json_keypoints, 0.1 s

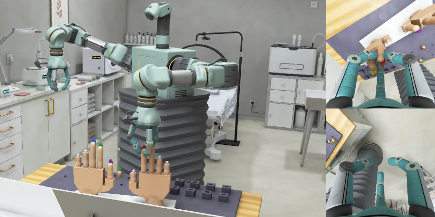R 419 -281 306, 0 0 -100, -61 -79 0, 39, tips 0 -28 146, 24 14 146, -24 14 147. L 466 489 220, 4 1 -100, 65 -76 2, 18, tips 0 17 146, 14 -9 146, -15 -9 146. Base. Camera 1232 1550 653, -60 -77 -22, -79 61 4
{"right": {"points": [419.7, -281.2, 425.6, 437.4, -257.2, 305.6, 401.2, -304.3, 305.6], "thumb": [0.0, -27.7, 146.3], "index": [23.6, 14.2, 146.2], "middle": [-24.3, 13.8, 146.7]}, "left": {"points": [460.8, 488.2, 339.8, 478.1, 474.6, 220.3, 453.0, 503.7, 219.5], "thumb": [0.0, 17.5, 145.6], "index": [14.3, -8.8, 146.2], "middle": [-15.1, -8.9, 145.9]}, "base": [0.0, 0.0, 0.000]}

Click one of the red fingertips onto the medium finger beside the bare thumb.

{"right": {"points": [418.6, -281.4, 426.0, 436.4, -257.3, 306.1, 400.2, -304.5, 306.0], "thumb": [0.0, -26.9, 146.3], "index": [23.8, 14.2, 146.1], "middle": [-24.4, 13.8, 146.6]}, "left": {"points": [461.3, 462.3, 372.8, 482.0, 440.2, 253.1, 446.7, 486.0, 252.5], "thumb": [0.0, 27.5, 145.6], "index": [24.0, -13.7, 146.1], "middle": [-23.8, -13.7, 145.9]}, "base": [-0.1, 0.0, 0.000]}
